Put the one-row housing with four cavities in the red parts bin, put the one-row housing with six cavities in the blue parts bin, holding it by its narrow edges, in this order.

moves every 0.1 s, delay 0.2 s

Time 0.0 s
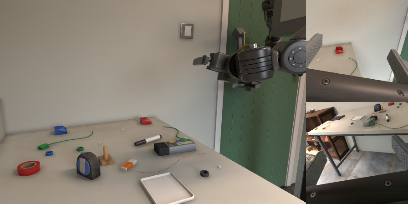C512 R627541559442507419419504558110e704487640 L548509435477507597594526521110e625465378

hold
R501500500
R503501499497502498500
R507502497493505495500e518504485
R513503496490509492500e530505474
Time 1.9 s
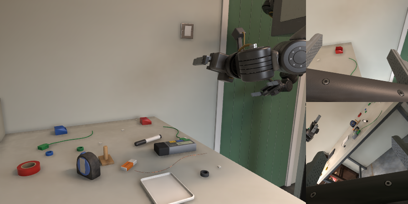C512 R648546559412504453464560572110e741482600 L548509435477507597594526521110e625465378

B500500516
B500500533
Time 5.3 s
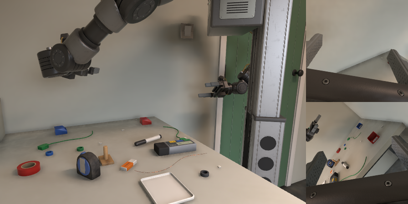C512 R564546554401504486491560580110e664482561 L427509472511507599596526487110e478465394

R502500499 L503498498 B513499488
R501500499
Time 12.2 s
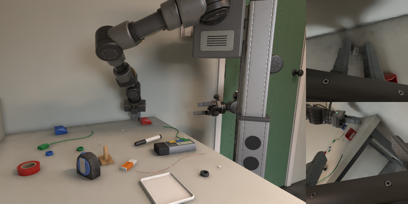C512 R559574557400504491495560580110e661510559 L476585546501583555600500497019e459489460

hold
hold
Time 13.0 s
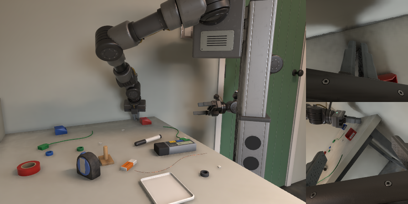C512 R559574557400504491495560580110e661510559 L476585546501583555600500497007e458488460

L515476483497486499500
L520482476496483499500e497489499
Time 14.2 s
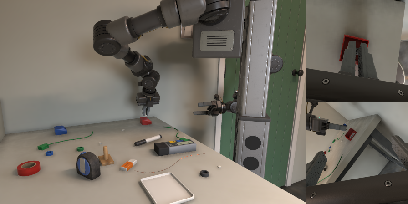C512 R559574557400504491495560580110e661510559 L489575532485588545595500532007e457484460

L500519499
L500518499
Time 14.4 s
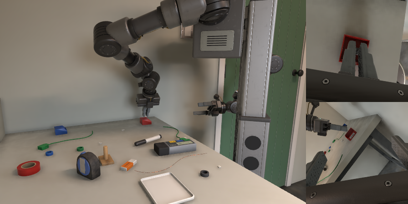C512 R559574557400504491495560580110e661510559 L489578532485588545595500532007e458487460

L500513500
L500509500
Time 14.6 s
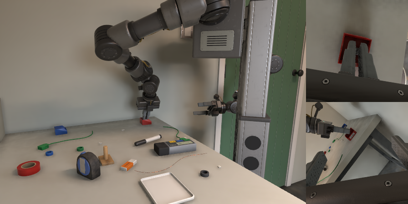C512 R559574557400504491495560580110e661510559 L489582531485588545595500532007e459490459

hold
L500502500
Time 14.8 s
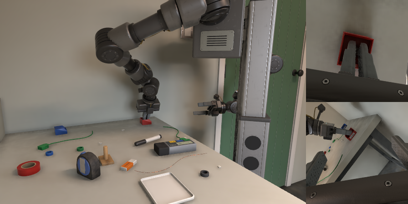C512 R559573557400504491495560580110e661510559 L489584531485588545595500532007e459491458

hold
hold
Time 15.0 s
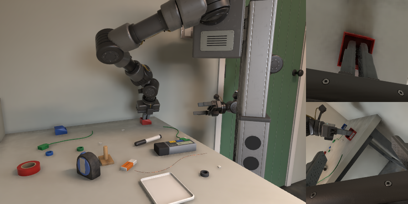C512 R559574557400504491495560580110e661510559 L489585532485588545595500532007e460491458

L500499500500500500512
hold
L500500500
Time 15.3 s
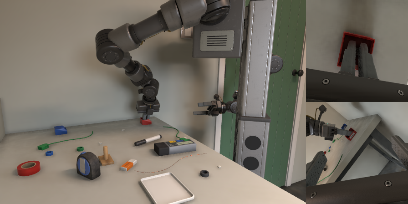C512 R559574557400504491495560580110e661510559 L489585532485588545595500532007e460492458

hold
hold
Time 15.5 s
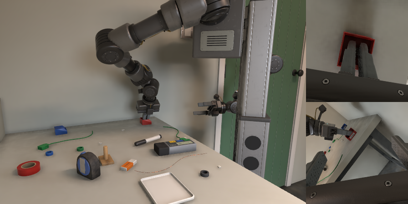C512 R559574557400504491495560580110e661510559 L489585532485588545595500532018e460492458

hold
L500494500
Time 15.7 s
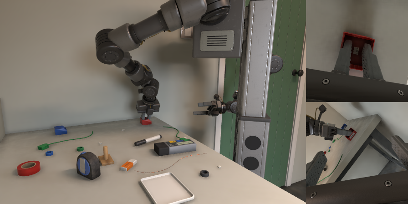C512 R559574557400504491495560580110e661510559 L489585532485588545595500532019e460492458

L500487500
L500482500
L499479499500499500500
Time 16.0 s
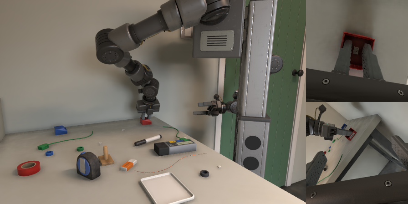C512 R559574557400504491495560580110e661510559 L489583532485588545595500532019e459490459

L495476495500494500500e494480504
L491475490500489500500
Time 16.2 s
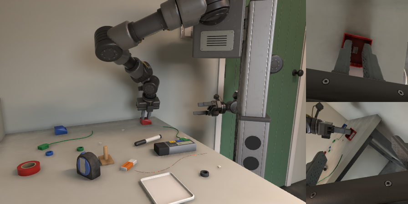C512 R559574557400504491495560580110e661510559 L489579531485588545595500532019e458487459

L486479485500485500500
L481485480499483500500
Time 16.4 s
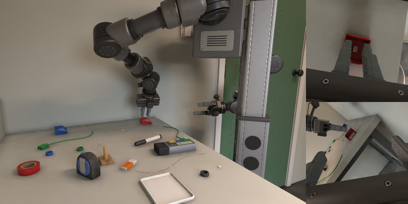C512 R559574557400503491495560580110e661510559 L487574530482588544593500538019e456482459

L478490477499482500500
L477494476500482500500
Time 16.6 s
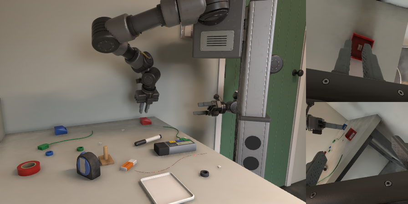C512 R559574557400503491495560580110e661510559 L484570526477588542588500548019e455479458

L477498475500482500500
L477501475500482500500
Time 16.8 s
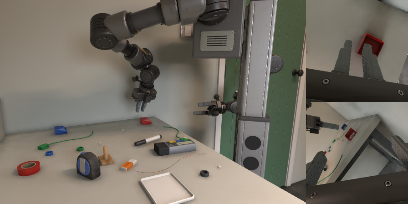C512 R559574557400504491495560580110e661510559 L480568521472588538581500559019e455477456

L478504475500482500500e498496492
L478507475500482500500
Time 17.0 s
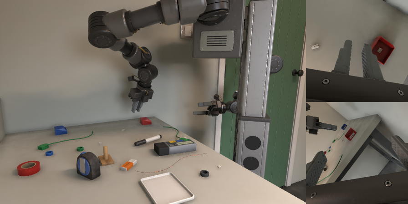C512 R559574557400504491495560580110e661510559 L475567516468588534572499570019e454477453

L478510476499482501500
L480513478499483501500
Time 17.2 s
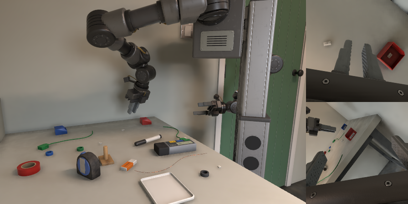C512 R559573557400504491495560580110e661510559 L470568510463588530562499579019e454476451

L484517481500484500500
L487519484500485500500
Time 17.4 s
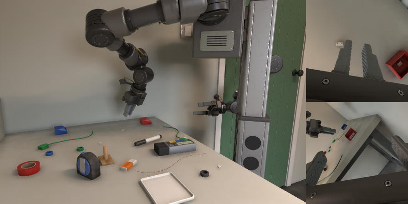C512 R559574557400504491495560580110e661510559 L465571505459588524551500586019e454478450

L493513492500491500500
hold
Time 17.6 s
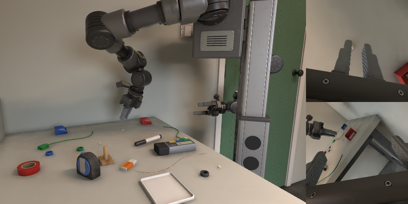C512 R559574557400504491495560580110e661510559 L462575501457588520541499591019e454481448

L500500500
hold
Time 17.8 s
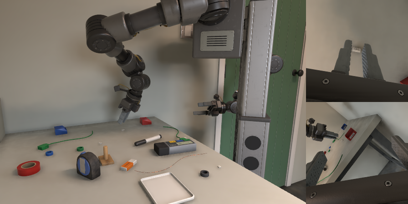C512 R559573557400504491495560580110e661510559 L461577500456588517536499593019e455482448

L500501500500500500512
L501507502
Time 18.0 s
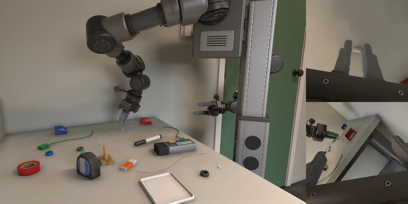C512 R559574557400504491495560580110e661510559 L461577500456588517536500593019e455482448

L502514503500501500500
L502517503
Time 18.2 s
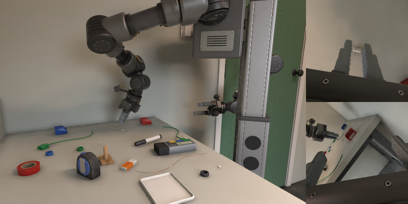C512 R559574557400504491495560580110e661510559 L461577500456588517536499593026e455483448

L501515501
L501511500
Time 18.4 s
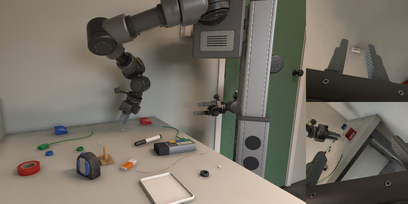C512 R559574557400504491495560580110e661510559 L462581501456588517536500593031e456486448

L501508500
L500504500
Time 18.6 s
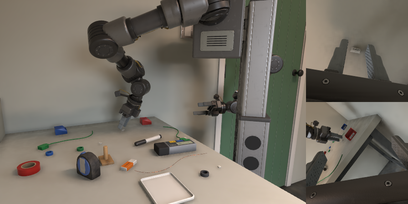C512 R559574557400504491495560580110e661510559 L462584501456588517536500593031e456488448

hold
hold
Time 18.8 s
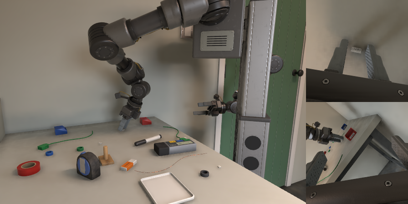C512 R559574557400504491495560580110e661510559 L462585501456588518536500593031e457488448

L500500500500500500480
hold
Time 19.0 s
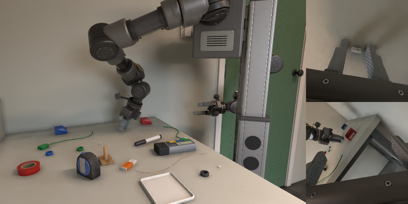C512 R559574557400504491495560580110e661510559 L462585501456588518536500593031e457488447

hold
hold
hold
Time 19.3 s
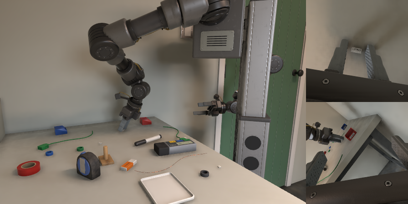C512 R559574557400504491495560580110e661510559 L462585501456588518536500593018e457488447

hold
L500500500500500500493
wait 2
L500487500500501500500e498489505
L496473500500502500500e494479501
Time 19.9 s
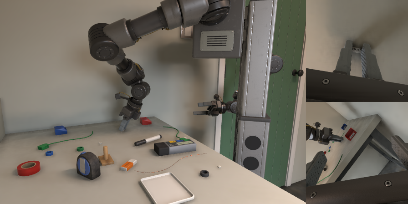C512 R559574557400504491495560580110e661510559 L462585501456588518536500593017e457488447

L482466499499507500500e490469485
L467468497499512500500e489465466
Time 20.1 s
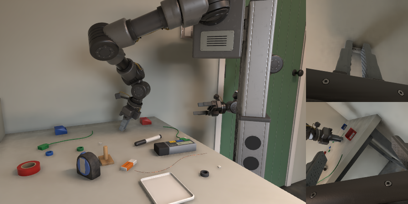C512 R559573557400504491495560580110e661510559 L462582501456588518538499593017e455484448

L456474495500514500500e492467457
L450481495501515500500e496473457
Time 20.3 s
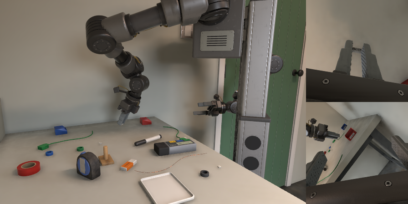C512 R560574557400503491495560580110e661510559 L457575501457588520543501590017e453476442

L447486495501516500500e500480463
L446490495501516500500e501484471
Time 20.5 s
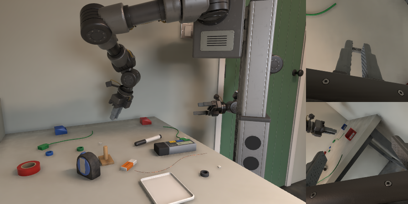C512 R559574557400503491495560580110e661510559 L447570500460588524552501585017e452471433

L446494495500515500500
L445497495500515500500
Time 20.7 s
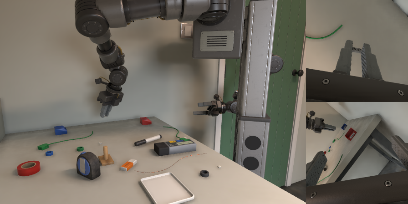C512 R559573556400504491495560580110e661510559 L436567498463588529562500579017e452467427

L446500494500515500500
L447504494500515500500e501510502
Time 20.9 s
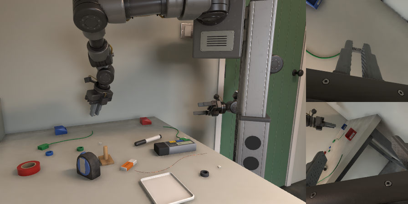C512 R560574557400504491495560580110e661510559 L425566497466588532570501571017e453466425

L447510494500515500500
L452514495500514500500
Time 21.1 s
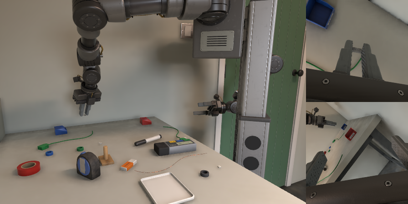C512 R559573557400504491495560580110e661510559 L413566496470588536578500563017e453467426

L461518496500512501500
L473519498500510501500
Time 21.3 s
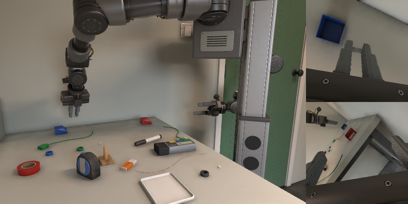C512 R559573556400504491495560580110e661510559 L402569495475589539584500554017e452471430

L486513498
L495505499
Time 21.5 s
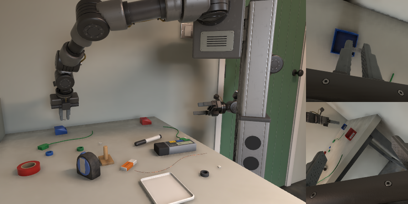C512 R559574557400504491495560580110e661510559 L395573494478588541589500546017e453476436

hold
L501500500500500500500
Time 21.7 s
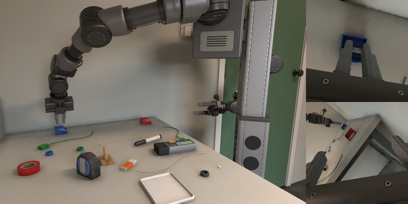C512 R559574557400504491495560580110e661510559 L392575493479588542590500544017e453478438

L501502500
L500509500500497500500
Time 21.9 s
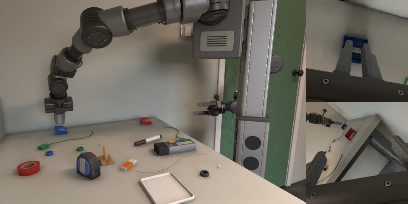C512 R560573557400504491495560580110e661510559 L392575493479588542590500544017e453478438

L499517500500495500500
L499518500501496500500
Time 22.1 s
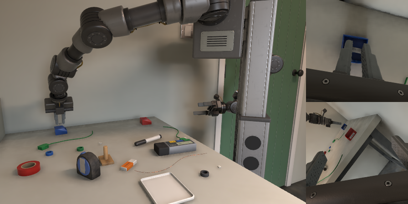C512 R559574557400504491495560580110e661510559 L392576493479588542590500544017e454479438

L500517500
L500513500
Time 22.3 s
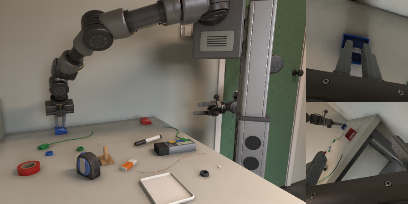C512 R559574557400504491495560580110e661510559 L392580493478588541588500547017e454483440

L500510500
L500505500
